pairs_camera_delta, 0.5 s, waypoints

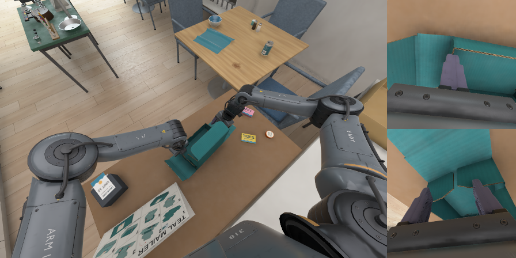R 145 -5 802, -31 51 80, 49 81 -33, 73. L -74 127 738, -1 41 91, 71 -64 29, 0. Base. Camera 807, 0 -42 -91

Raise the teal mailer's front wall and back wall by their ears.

R: position x=-8 y=+11 z=+9 rotation rx=+1.0 ry=-2.0 rz=-13.3 grip=+4 | L: position x=+1 y=+7 z=+4 rotation rx=-0.3 ry=+0.2 rz=+0.0 | base forward=+0 left=+0 turn_left=+0.0
